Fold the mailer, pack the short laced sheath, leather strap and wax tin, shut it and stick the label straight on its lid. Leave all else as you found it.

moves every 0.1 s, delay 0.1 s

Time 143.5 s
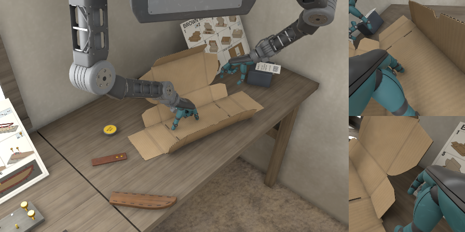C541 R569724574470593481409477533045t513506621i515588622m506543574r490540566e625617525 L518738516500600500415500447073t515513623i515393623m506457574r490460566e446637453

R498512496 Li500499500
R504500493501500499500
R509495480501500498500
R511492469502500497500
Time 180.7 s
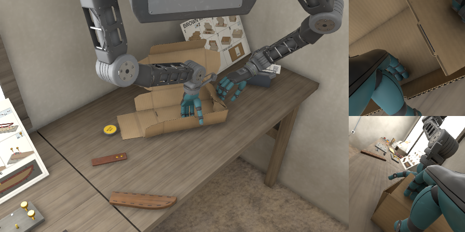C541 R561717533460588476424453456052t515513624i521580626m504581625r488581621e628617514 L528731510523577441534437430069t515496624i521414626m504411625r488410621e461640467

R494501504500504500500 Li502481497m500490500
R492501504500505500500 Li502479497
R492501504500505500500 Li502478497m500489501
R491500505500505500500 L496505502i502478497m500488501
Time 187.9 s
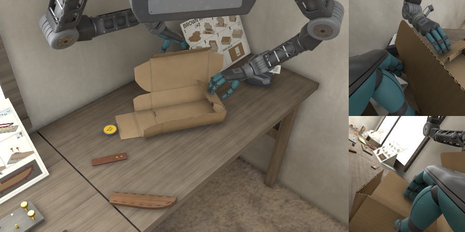C541 R552716538447584486419445479049t515515624i521579625m504579625r488579621e626620508 L506687561502600496404500472094t515507624i521399625m504399625r488398622e412627503

L507500479
L504500487
Ri500499501 L501500495
Rm500499501
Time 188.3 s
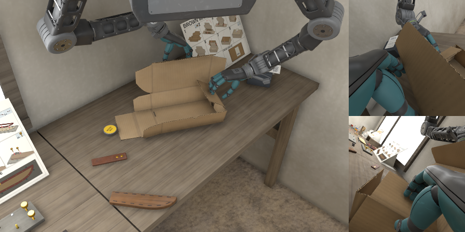C541 R552716538447584486419445479049t515515624i521579625m505579625r488579621e626620508 L508686553502600496404500472093t515507624i521399625m504399625r488398622e411628499

Li501500500
Rt500498500i500501500m499501500r500502500 L500500499
R496502499501500496500i500502499 L501500496
R491504498502500493500t500499500m499502499r500501500 L501501493
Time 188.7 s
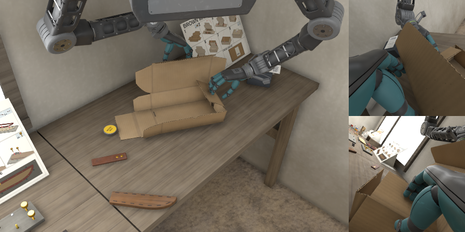C541 R552716538447584486419445479049t515514624i521578626m504579626r488580621e626620508 L509686552502600495404500472093t515507624i521399625m504399625r488398622e411628499

R489505497502500491500i500502500m500502500 L501501491
R489505497502500491500t500499500i500503500m500503500r500501500 L502501491
R492505498503501491500 L502501494
R494506498503501490500m500502501
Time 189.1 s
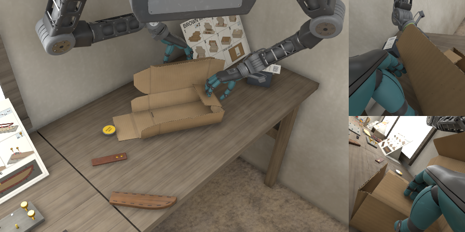C541 R548718538457590489413456477053t515513624i521581625m504581625r488581621e628619508 L509687549502600496404500472093t515507624i521399625m504399625r488398622e410628497

R494507498503500489500
R494507498503500489500t500499500m500503502r500501500 Li501499500
R496507498502500489500i500499500m500504502
R497507498502500489500
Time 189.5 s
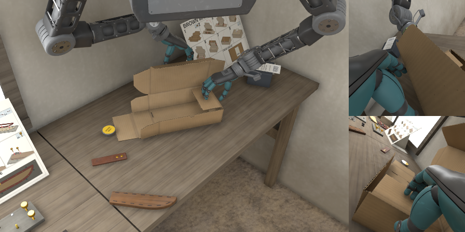C541 R547720537471595493408470476055t515512624i521583625m504581625r488582621e630617511 L509687549502600495404500472093t515507624i521399625m504399625r488398622e410629497

R498509498502500489500
R497511497502500489500
R499511498502500492500m499505504
Rm499507505
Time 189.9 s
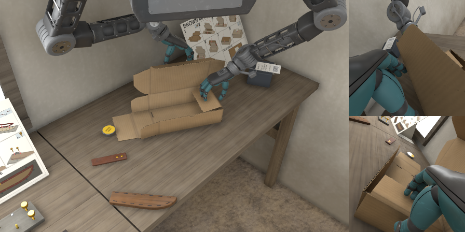C541 R546720537484599497404483476054t515512624i521582625m505579622r488582621e631615515 L510687549502600496404500472093t515507624i521399625m504399625r488398622e410628497

hold
Rm499509506
R501510499499500496500m498510506
Rm498511507
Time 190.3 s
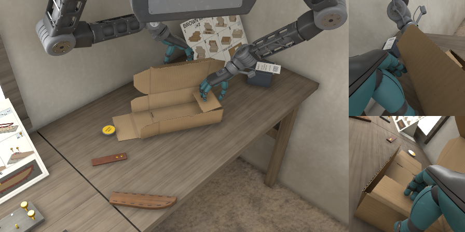C541 R546720537485599498404485476053t515512624i521582625m505578622r488582621e631615515 L510687549502600495404501472093t515507624i521399625m504399625r488398622e410629497

R501511499m498512507 L498499499
Rm499512506
L498500499i499500500
Rm500501502
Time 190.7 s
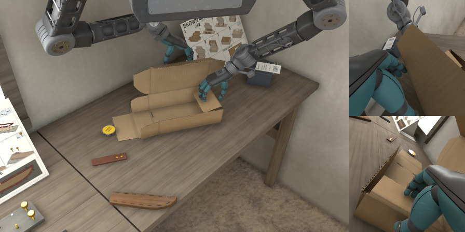C541 R545721537485599497404485476060t515512624i521582625m503591628r488582621e630615516 L509687549502600495404500472094t515507624i521398625m504399625r488398622e410629497

Rm500499501
Rm500497500
Ri500499501m501495500 Li501501501
Rm501493499
Rm501491499
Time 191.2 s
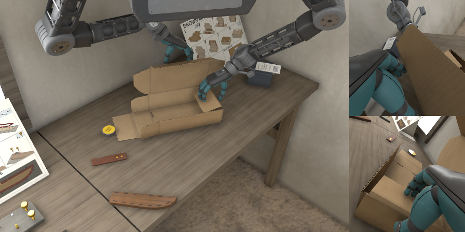C541 R545721537485599497404485476060t515512624i521582625m503592629r488582621e630615516 L509687549502600496404500472094t515507624i520398625m504399625r488398622e410628497

Rm501489498
Rm501488497
Rm501487496
Rm501487496
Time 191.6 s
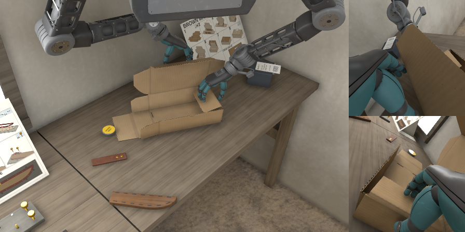C541 R545721537486599497404485476058t515512624i521582625m504588626r488582621e630615516 L509687549502600495404500472094t515507624i521399626m504399625r488398622e410628497

Rm500488497
Rm500489498 L500500500i501501500
Ri500499500m500489499 L494499508500499500500
L488498517
L486499523
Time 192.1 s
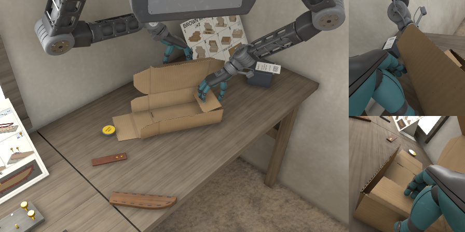C541 R544721537486599497404485476056t515512624i521582626m504584624r488582621e630615516 L508686550502600496404500472093t515507624i521400626m504399625r488398622e410628497

Rm500489500 L486499524500499500500t500494500i499505500m500506500r500506500
L473496513501495501500t500488500i499511500m500512500r500512500
L458493499502492501500t500489500i500511500m500512500r500512500
R504506498500500498500 L449491490503490501500i500505500m500505500r500505500
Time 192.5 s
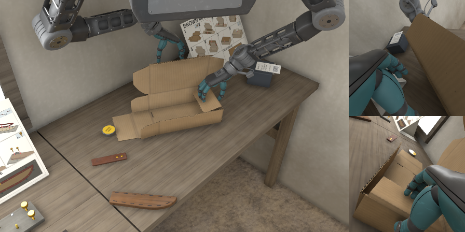C541 R545721537486599497404486475054t515512624i521581625m504580624r488582621e630615516 L499685559501600496405500468080t515501625i521406626m504405625r488404622e406625499

Ri500501500m501497500 L447490487503488501500t500491500i500504500m500503500r500506500
Rm501500501 L447490481502487501500t500496500m500505500
Rm500501501 L448491475501486501500t500491500i500510500m500511500r500510500
Rm500503501 L449492471500485500500t500497500i500509500m500505500r500505500
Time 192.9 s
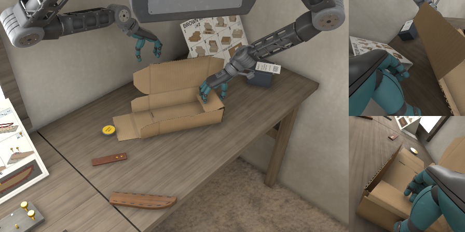C541 R546723537487599497404487476052t515511624i521582625m504574625r488582621e630616516 L476681553500600500412500452063t515491625i521413626m504413625r488414622e389614484

Rm500504501 L453494469500484500500t500497500i500504500m500505500r500505500
Rm500505501 L466498464500483500500t500497500i500502500m500503500r500503500
Rm500504500 L480502460500482500500t500489499i500507499m500504499
Rm500503500 L491505459500481500500t500496500i500504500m500504500r500504500e496477473
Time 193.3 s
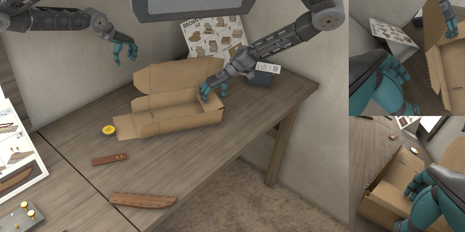C541 R546723537488599497404487475054t515512624i521582625m504579626r488582621e630616516 L457678539500600501426500432051t515486625i521421626m504421625r488421622e377594468

Rm500502500 L501510460500479500500t500497500i500503500
Rm500502500 L509515460500478500500t501486497i500509498m500506499r500505500
L518521459500476500500t500499500i500502500m500501500r500503500
L526525460500474500500t501488497i500508498m500504499
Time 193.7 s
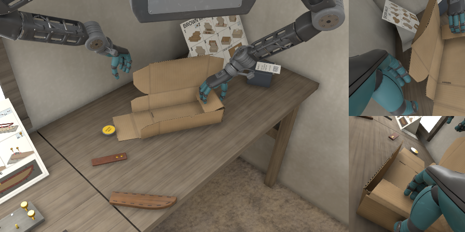C541 R546723537488599497404487475056t515512624i521582625m504582625r488582621e630616516 L456682522500600500450500413035t515477624i521428625m504426625r488425622e379590453

L536529465500474501500t499506501i500497501m500500501e558538447
L544531475500476501500e567541458
Rm500499500 L549530486501478500500i500495501e574538466
L551529489500480500500e576531475
